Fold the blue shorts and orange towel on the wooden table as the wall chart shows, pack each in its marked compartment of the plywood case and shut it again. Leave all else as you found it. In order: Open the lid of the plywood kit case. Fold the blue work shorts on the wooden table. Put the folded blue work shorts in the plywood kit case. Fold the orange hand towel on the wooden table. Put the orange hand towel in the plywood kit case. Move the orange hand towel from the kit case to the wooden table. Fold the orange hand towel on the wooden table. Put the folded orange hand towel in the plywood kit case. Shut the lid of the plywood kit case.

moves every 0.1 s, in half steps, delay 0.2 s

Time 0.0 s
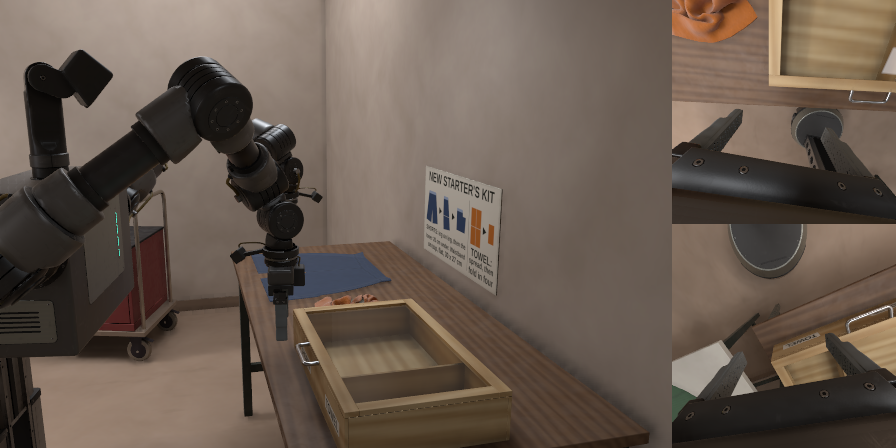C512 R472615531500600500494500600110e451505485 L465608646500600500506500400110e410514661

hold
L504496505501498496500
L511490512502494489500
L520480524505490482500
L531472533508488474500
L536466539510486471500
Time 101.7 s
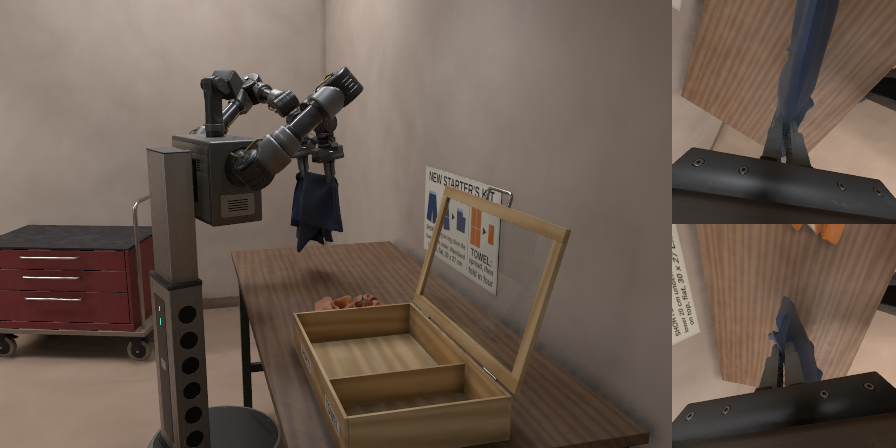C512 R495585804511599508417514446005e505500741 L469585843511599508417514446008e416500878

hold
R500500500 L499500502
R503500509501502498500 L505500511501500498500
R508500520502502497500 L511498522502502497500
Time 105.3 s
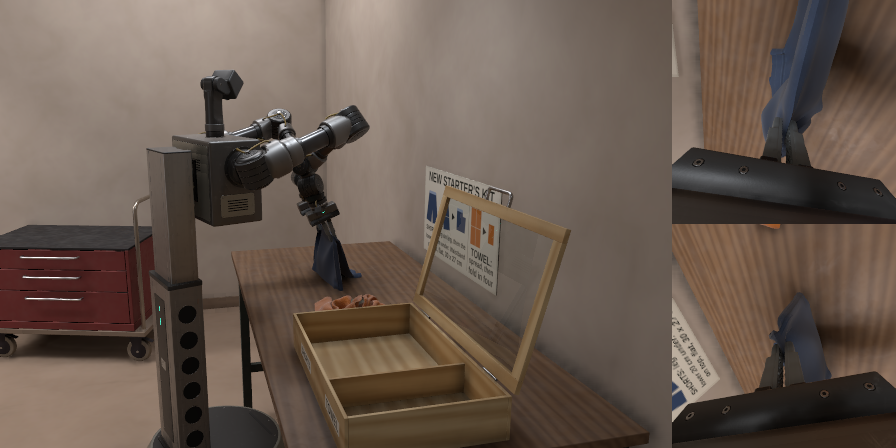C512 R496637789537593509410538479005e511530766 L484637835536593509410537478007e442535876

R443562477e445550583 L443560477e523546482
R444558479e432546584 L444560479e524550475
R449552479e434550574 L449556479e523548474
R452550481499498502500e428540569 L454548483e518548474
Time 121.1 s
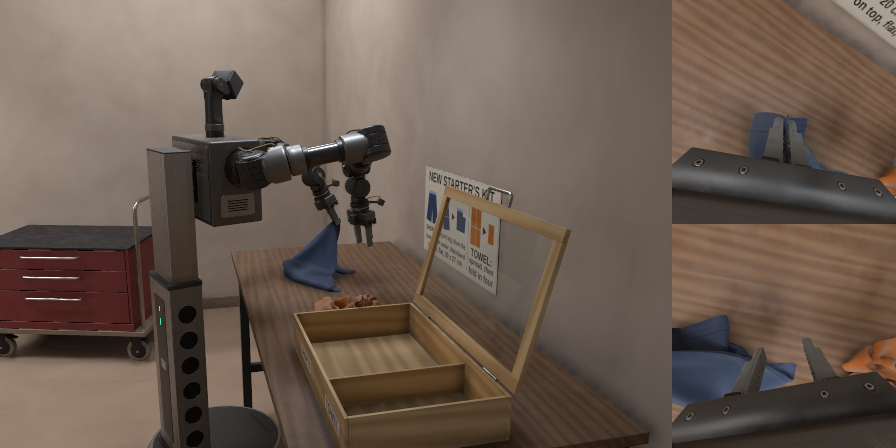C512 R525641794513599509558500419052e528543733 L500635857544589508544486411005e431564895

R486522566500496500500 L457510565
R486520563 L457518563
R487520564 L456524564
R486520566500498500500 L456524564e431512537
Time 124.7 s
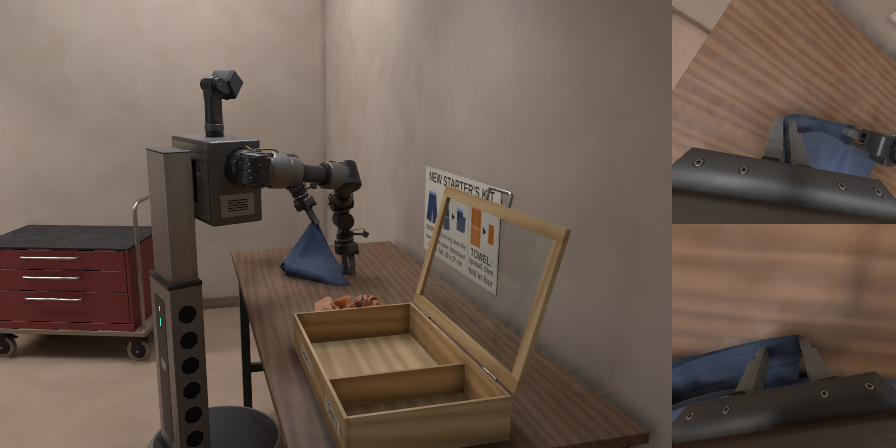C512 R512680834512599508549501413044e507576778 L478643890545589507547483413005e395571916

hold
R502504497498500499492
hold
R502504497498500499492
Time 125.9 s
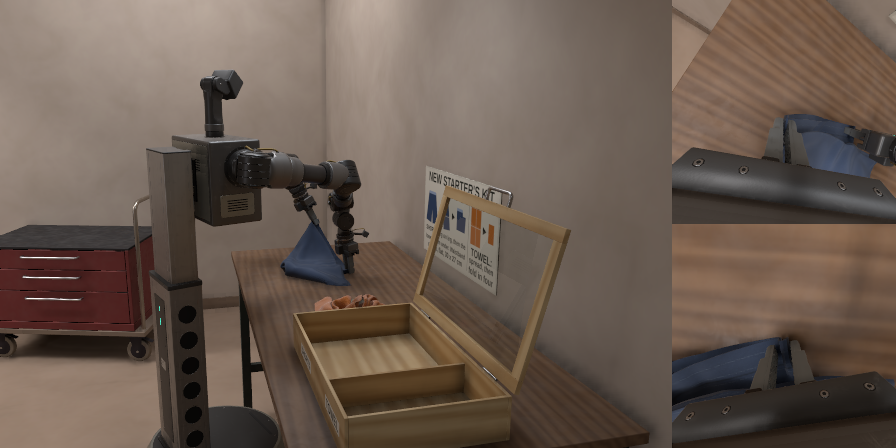C512 R512680834512599507549500413014e507576779 L478643890545589507547483413005e395571916

R502504497
hold
R502504497500500500495
hold
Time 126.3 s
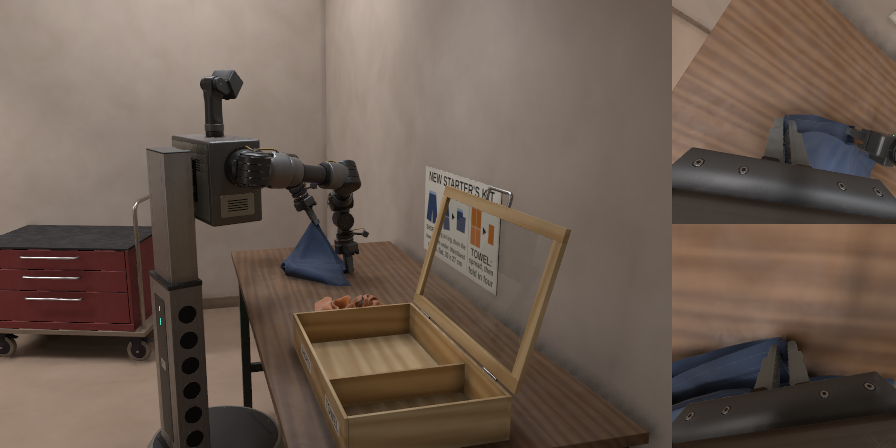C512 R512680834512599507549500413013e507576779 L478643890545589507547483413005e395571916

R502506497
R502506497498500499495
R502506497498500499495
hold
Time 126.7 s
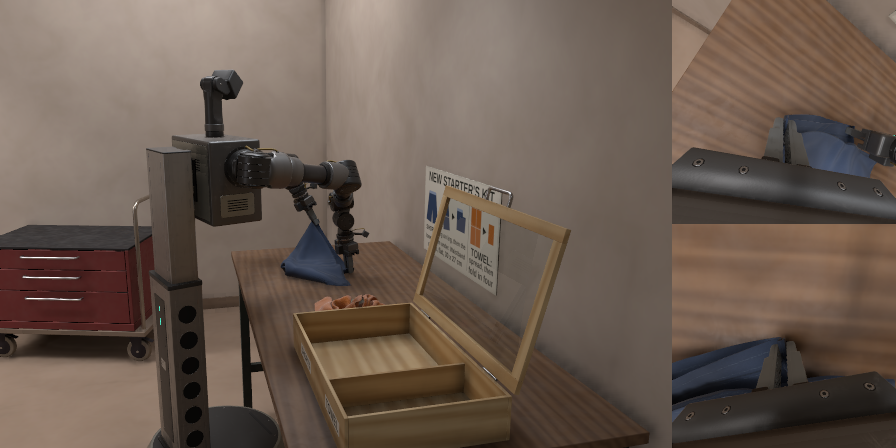C512 R512680834512599508549501413009e507576778 L478643890545589507547483413005e395571916

hold
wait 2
R501504496
hold
hold
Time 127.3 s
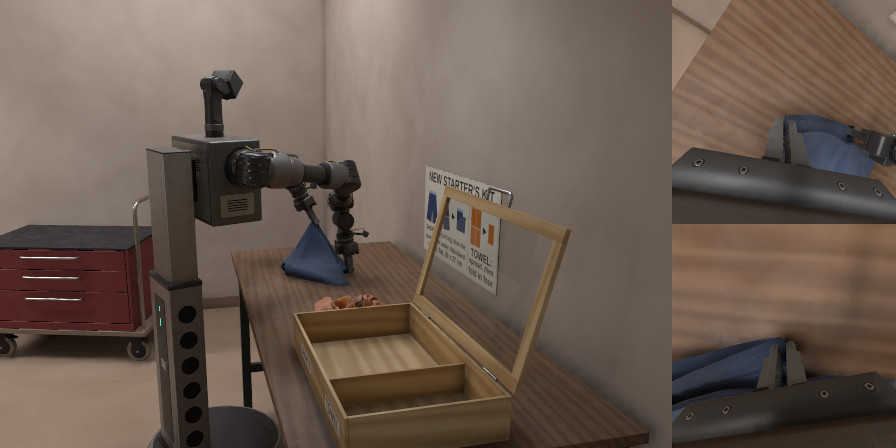C512 R512680834512599507549501413009e507576778 L478643890545589507547483413005e395571916

R502506497
hold
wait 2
R501486496501500498500 L499488504504500501500
R500462493501502496500 L498474511511502502500
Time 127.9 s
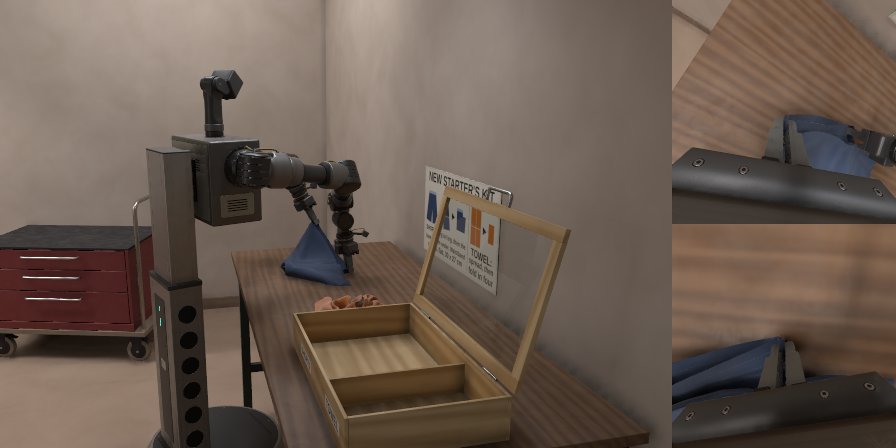C512 R512680834512599507549500413007e507576778 L478643890545589507547483413005e395571916

R500432493503502492500 L495454518518502503500
R497410491504502491500 L491442520521502505500
R496398488505502489500 L489434519521502505500
R495396489505502489500e514420483 L489432516518502503500e511426495
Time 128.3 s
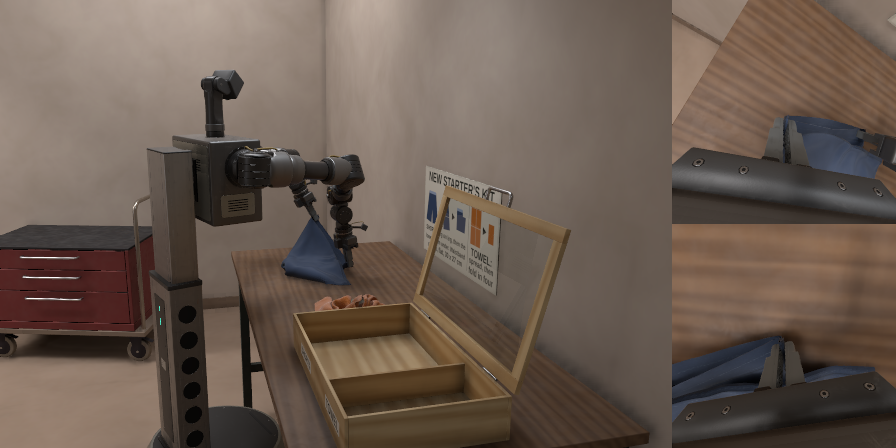C512 R512668833517598510548500412006e511568775 L477635893544589515546492411005e397565915

R498398489505502489500e507418486 L488432514512502501500e497418498
R498398489502502489500 L488430511504504501500e484418499
R496400488502502489500 L484430509502504501500e480432498
R495398489502502489500 L484426506501504498500e476432496
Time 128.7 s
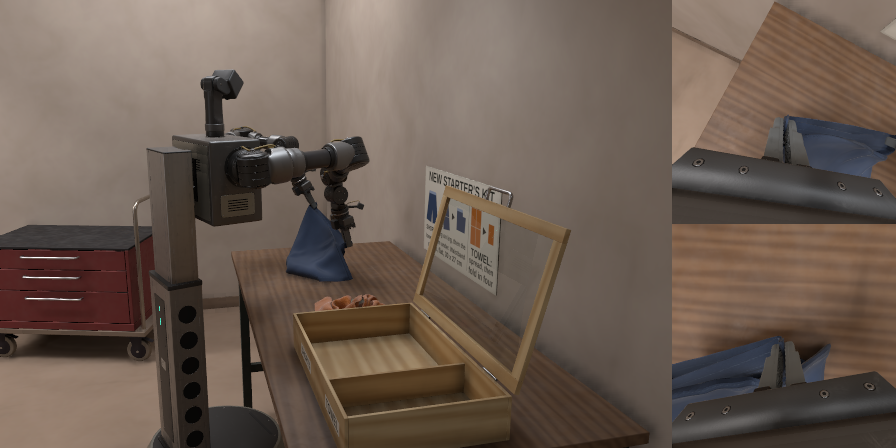C512 R511650832523596514547501412006e513555773 L476624895544588521544499410005e397554915

R489400488504504491500 L483428503501504498500e475438495
R485402487503506492500e476408493 L486426503501506498500e472444495
R476404486500508493500e468406497 L485428504502506501500e472448495
R472404488499508494500e457402499 L484428506502506501500e470442491
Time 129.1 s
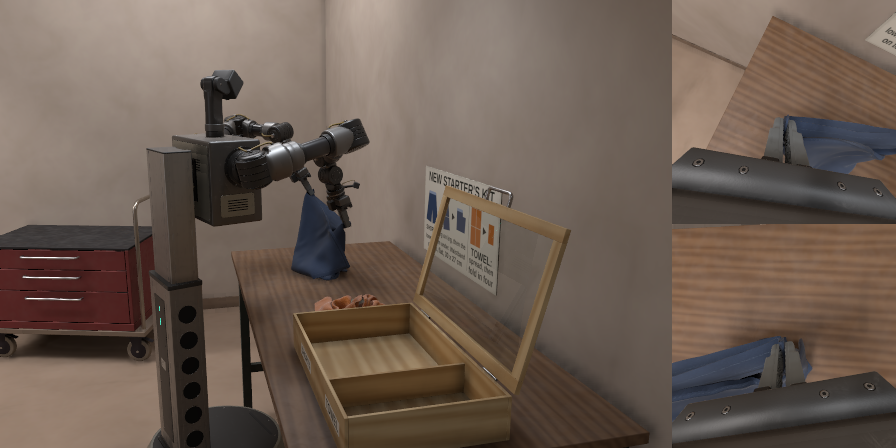C512 R509627830530594517545501411006e511536769 L473608896545587519540499408005e391539914

R466402489499508494500e452404496 L482428505e470444491
R466404486499508494500e444400493 L483428503501506498500e468452490
R466404486499508497500e440404488 L484426501501506498500e467448487
R466404486499508497500e443414485 L483426500501506498500e464448485
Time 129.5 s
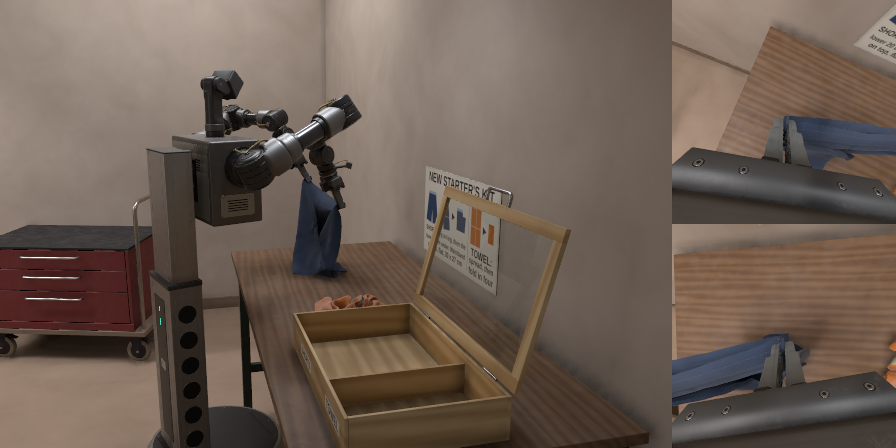C512 R504610828535592516541501409006e505521769 L470595896546587518537500407005e387531913

R465404488499508497500e438418481 L478428500502506501500e465450483
R463406487501510496500e432420479 L476432500501506503500e464450482
R459406486499510497500e435428477 L473434501499506504500e465452481
R451408486498508499500e443440477 L470434498499506504500e462452478
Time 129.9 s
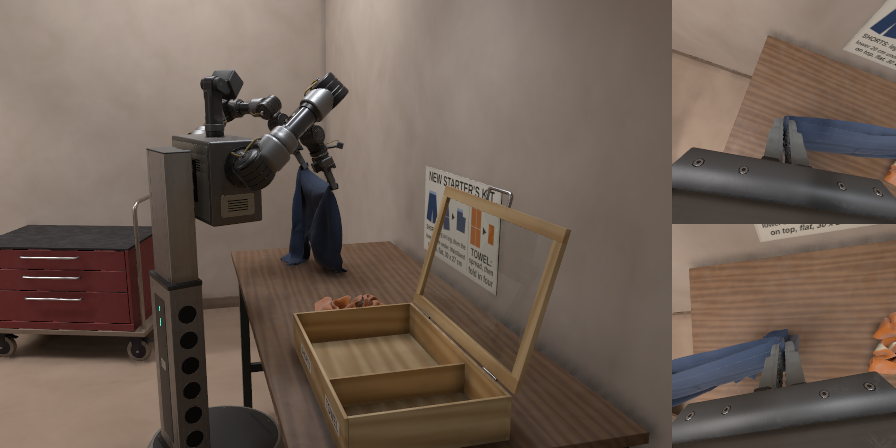C512 R497591826538591515536501407006e494503765 L466581896547587517533500406005e379521910

R447412485498508503500e438440474 L465434498499506504500e461452475
R443418485497508505500e427440472 L463434497498506506500e463458477
R438418484495508507500e432446472 L463436497498506506500e463456472
R435420484497508508500e439458475 L463438497498506506500e464458471
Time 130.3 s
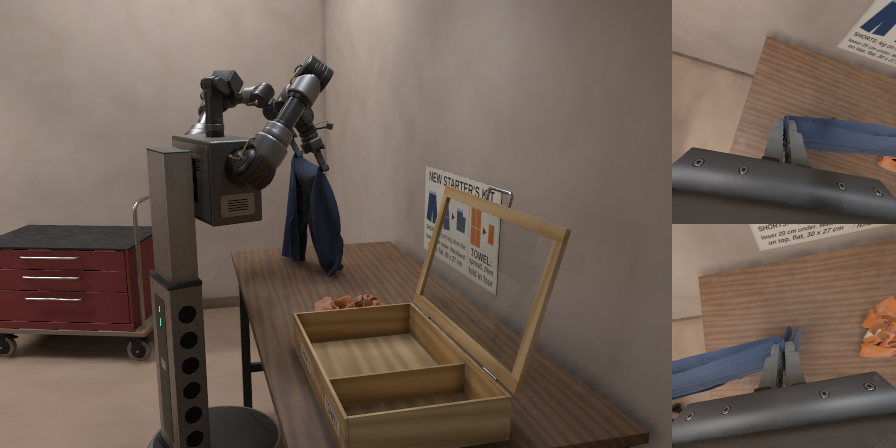C512 R487573823539591513531501405006e482490760 L460568896546588514529500404005e372512906

R435418484497508508500 L465436498499506504500
R438424484495508507500 L465438498501504506500
R449436486497508505500 L472448498501504506500
R461452490497506505500 L478460500499504504500
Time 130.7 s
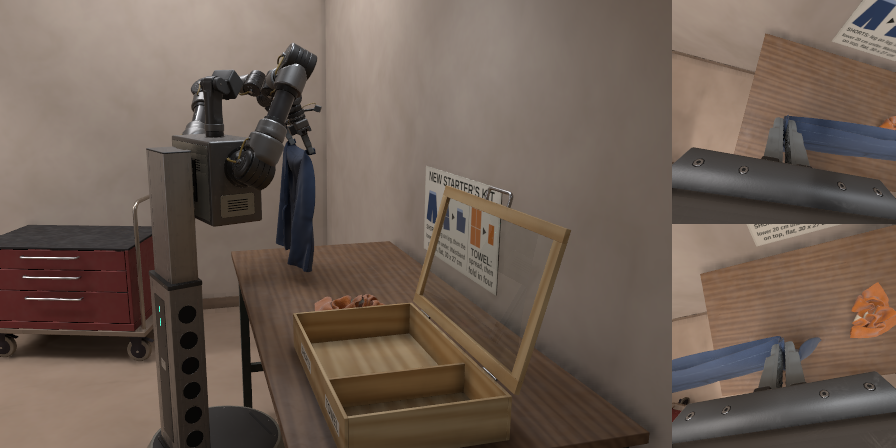C512 R475557821535593510526501403006e469481754 L453556895544589511525499403005e364504901

R480472494 L490480500
hold
R501500498 L502500501
hold
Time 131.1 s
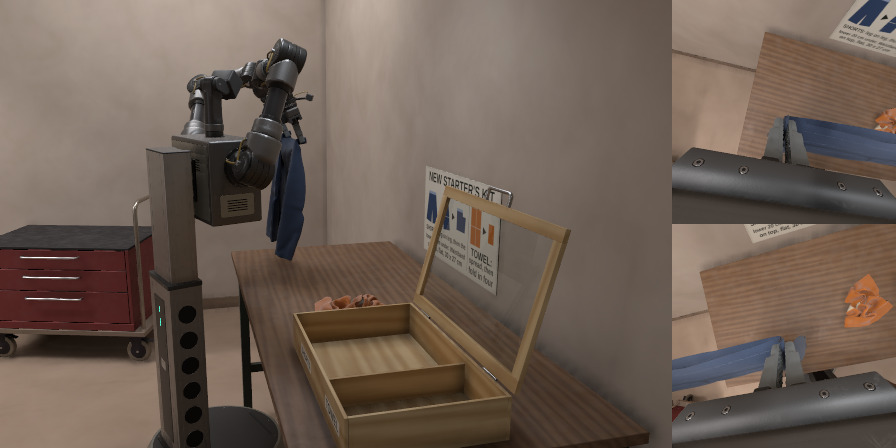C512 R468549819534594509523501403006e461477752 L449549895542590509523499403005e361501899

hold
B499500500
B492500500
B480500500
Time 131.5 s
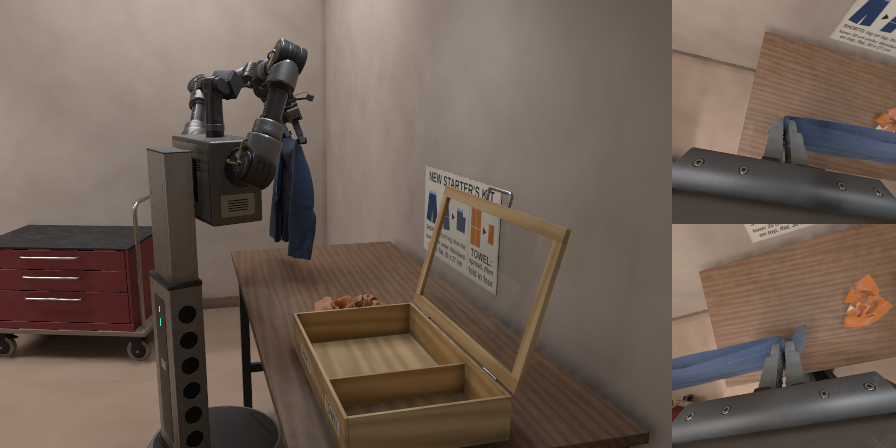C512 R468549819533594508523500403006e461477752 L449549895542590509523499403005e361501899

B466500499
B454500499
B445500499
B440500499
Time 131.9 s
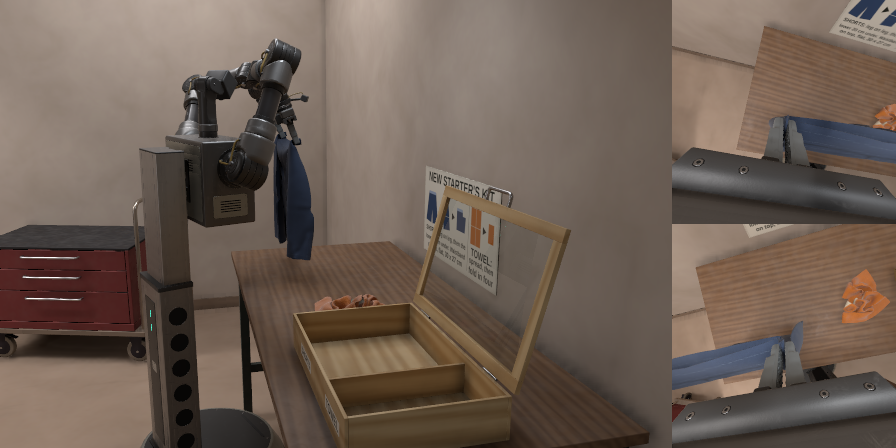C512 R461550815533594508523500403006e455477748 L442550890541591509523499403005e355501894

B437500499
R501500498 B438500499
B441500499
B448500499
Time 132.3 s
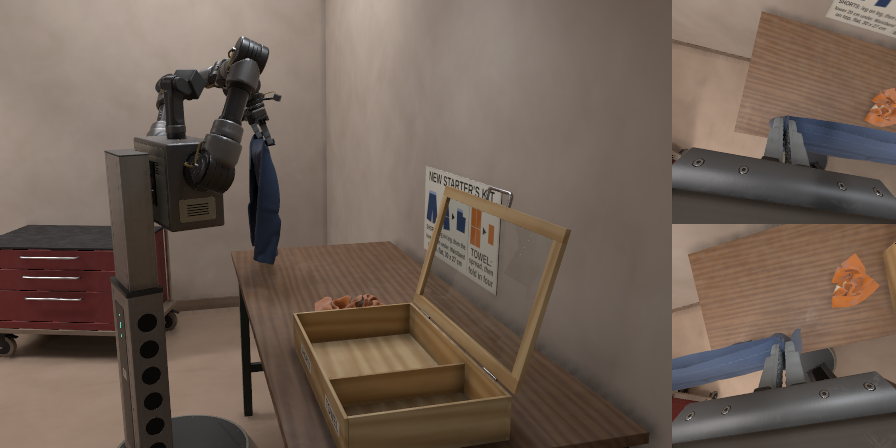C512 R438549799534594508523500403006e434477734 L419549874542590509523500403005e334501881

B459500500
B469500500
B483500500
hold
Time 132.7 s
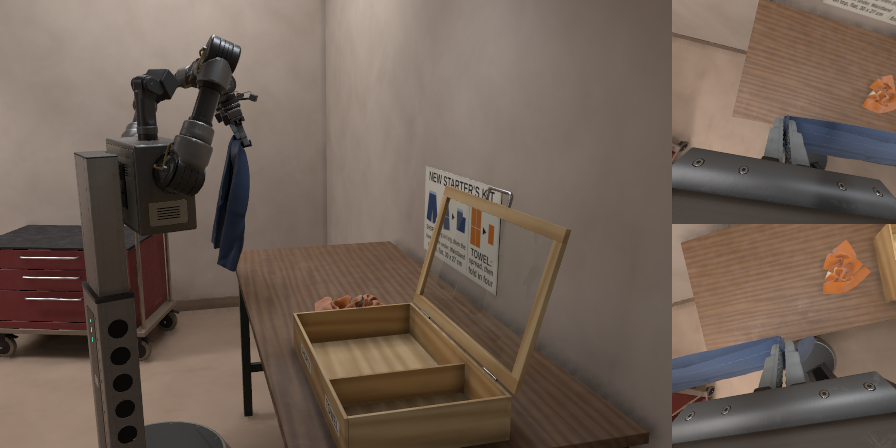C512 R419549787534594508523501403006e415477722 L401548863542590509523500403005e316501869

hold
hold
hold
hold
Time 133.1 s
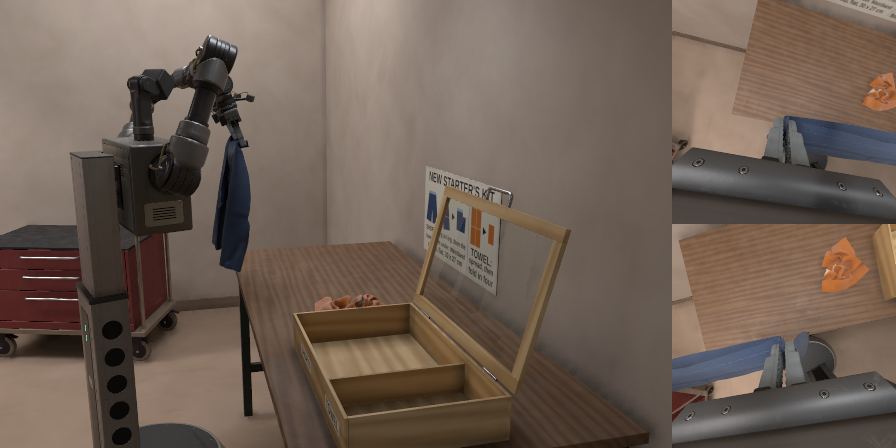C512 R419549787533594508523500403006e411477719 L401549862542590509523499403005e312501867

hold
hold
hold
hold
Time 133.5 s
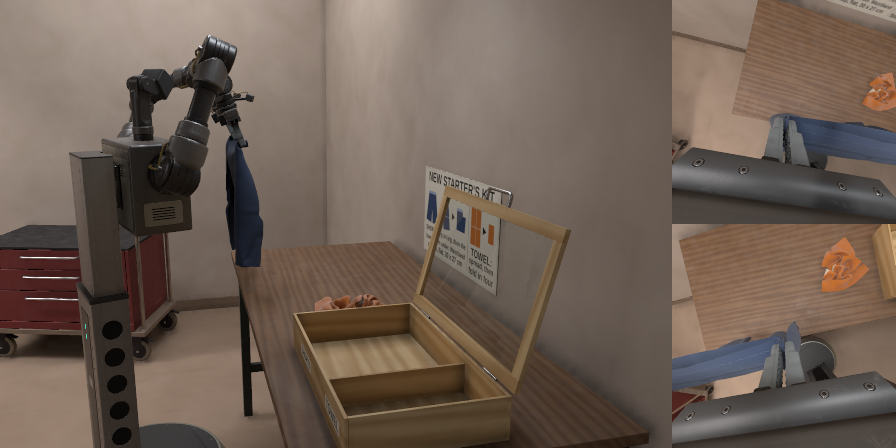C512 R418549786534594508523500403006e411477719 L400549862542590509523499403005e312501867

hold
hold
R497498498500500500500 L497498498500500500500
hold
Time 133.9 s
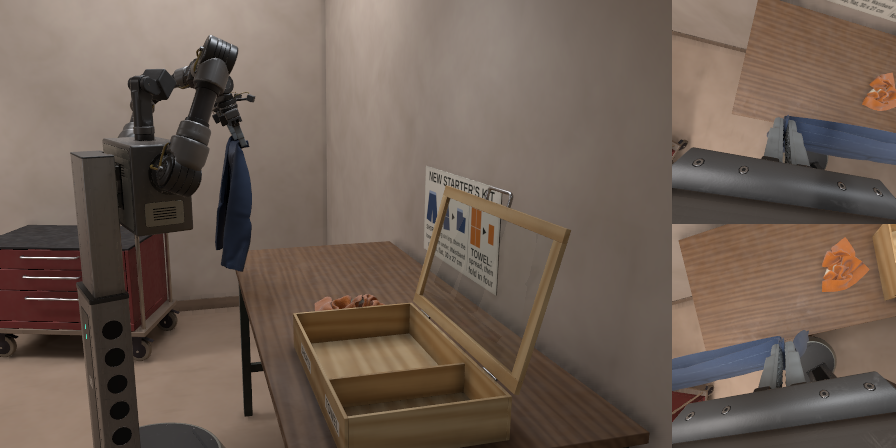C512 R419549787533594508523500403006e411477719 L400549862542590509523499403005e312501867

hold
hold
R501500498
hold
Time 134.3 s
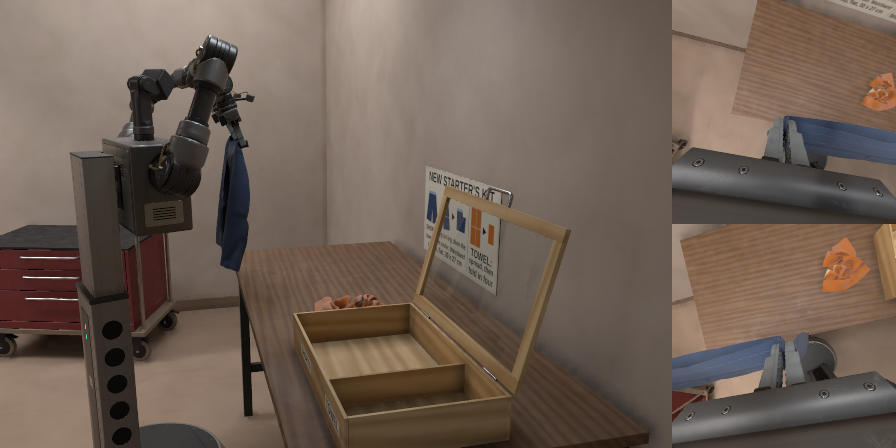C512 R418549787534594509523501403006e411477719 L400549862542590509523499403005e312501867

hold
hold
hold
hold
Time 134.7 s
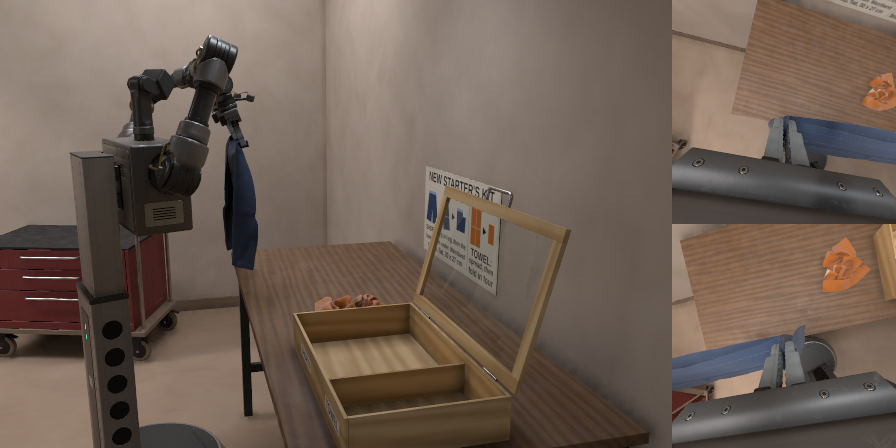C512 R418549787534594509523501403006e411477719 L400549862542590509523499403005e312501867

hold
hold
hold
hold
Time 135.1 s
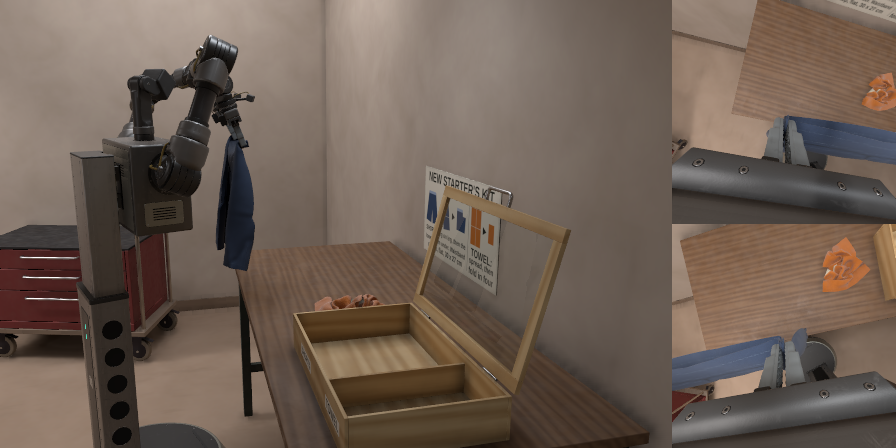C512 R418549787534594509523501403006e411477719 L400549862542590509523499403005e312501867

hold
hold
hold
hold
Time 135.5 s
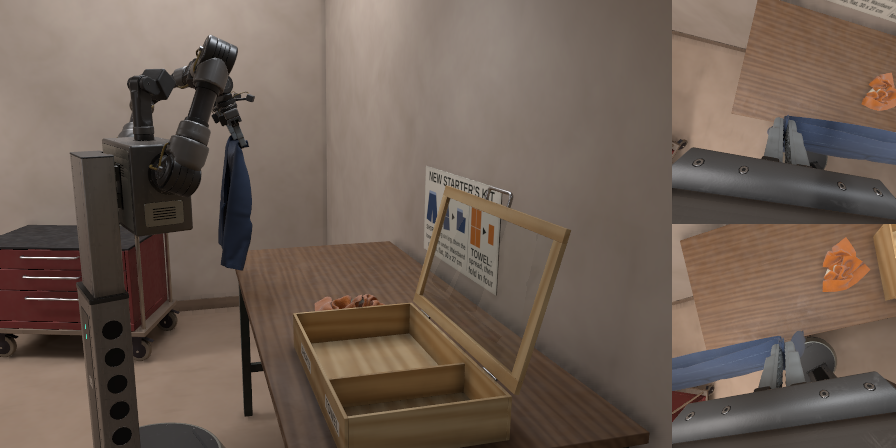C512 R418549787534594509523501403006e411477719 L400549862542590509523499403005e312501867

hold
hold
hold
hold
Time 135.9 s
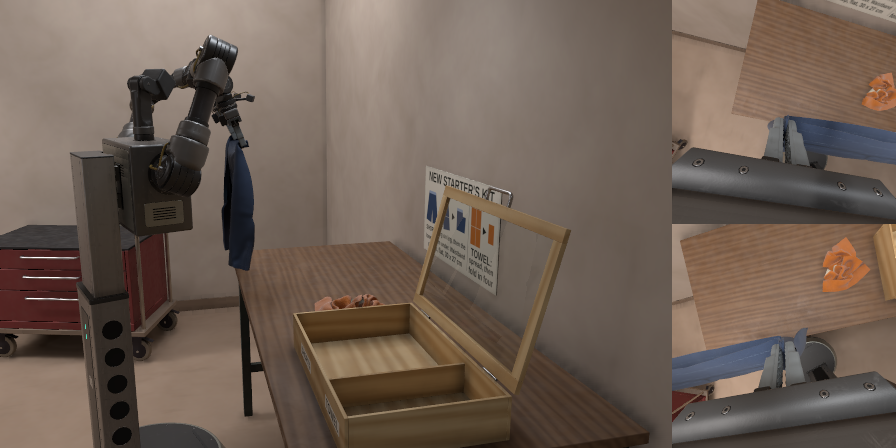C512 R418549787534594509523501403006e411477719 L400549862542590509523499403005e312501867

hold
hold
hold
hold
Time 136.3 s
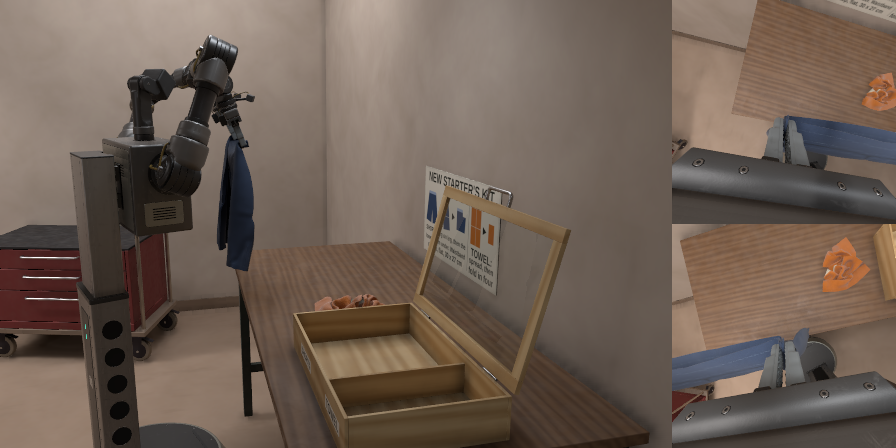C512 R418549787534594509523501403006e411477719 L400549862542590509523499403005e312501867

hold
R501518498 L503516499e499502502
R504538498 L506536502e501508506
R508560498 L509562504e506520516
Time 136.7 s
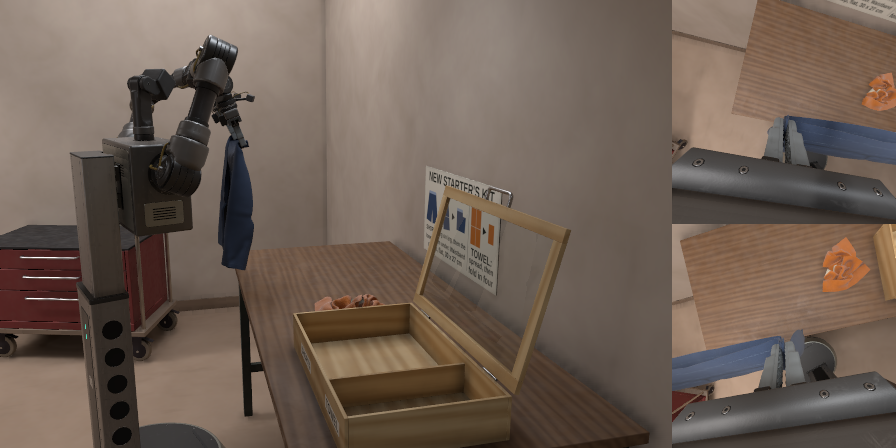C512 R418550787534594509523501403006e412477720 L400550862542590509523499403005e312501867

R513574502 L515578506502498501500
R522582503 L522584508
R531582504 L530580509
R543574505498498499500 L544574511501500498500
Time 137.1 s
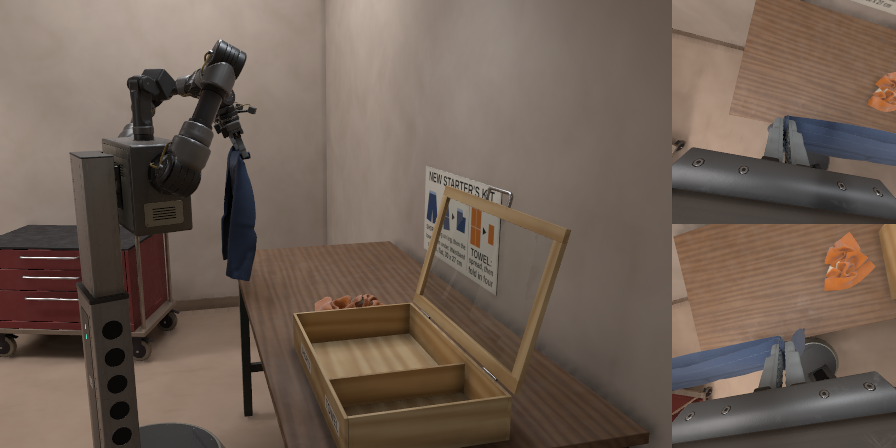C512 R420561787534594509523501403006e417480723 L402561862541591510523500403005e313504869

R553568508499498497500 L553568512
R561564510499500497500 L560564515502500497500e554524510
R562562512499500497500 L565560516501500496500e556522507
R564560513499500497500 L566560517501500496500
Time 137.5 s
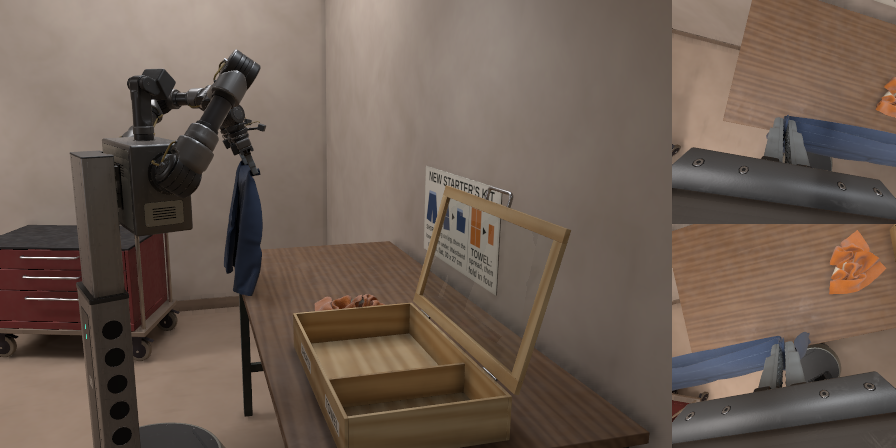C512 R429576789535593509524501403006e426487728 L411576865542590510523500403005e321511874

R566560514499500497500e534536521 L564560517502500497500
R567562512499502497500 L564562517502500497500
R567560512501500496500 L565560516503500495500
R567560512 L566562517
